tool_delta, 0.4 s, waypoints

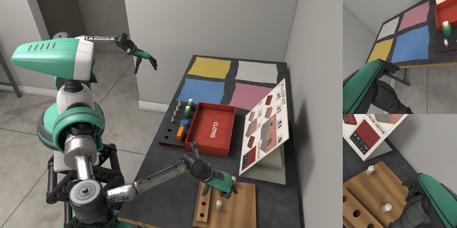R 135 867 600, 0 100 0, 100 0 3, 71, tips 15 -12 123, 15 105 124, 7 43 74, -10 40 66, -22 39 59. L -190 784 1389, 0 100 0, -95 0 -30, 96, tips 15 12 123, 21 -106 124, 4 -106 125, -13 -107 122, -28 -104 102. Base. Camera 975, -3 63 78, 100 5 0

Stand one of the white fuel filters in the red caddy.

R495504518500500500499t500500500i500499500m500500500r500500500l500500500 L500500500 B500500500
